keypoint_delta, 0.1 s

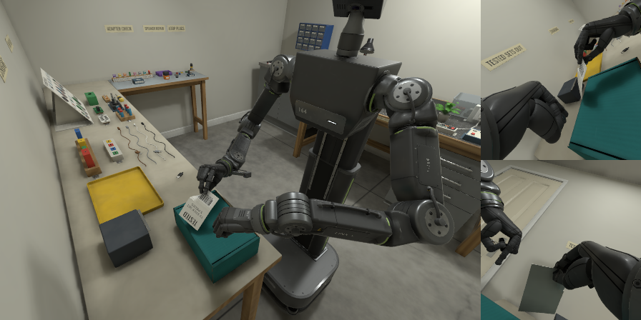R -85 444 477, -34 39 -85, -32 -90 -29, 0, tips 13 36 104, 20 43 105, 5 42 104, -8 35 48, -18 34 43. L -23 468 358, -36 93 8, 90 37 -22, 0, tips 18 -37 68, 14 -41 105, 6 -37 62, -9 -34 56, -19 -33 50. Base. Camera 627, 3 57 82, 100 -4 0

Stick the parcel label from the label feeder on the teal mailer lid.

R536502496502500500500500501t500506498i499495498m499495497r499501499l500501499 L500500500t500499500i500500500m500500500r500500501l500500500 B500500500
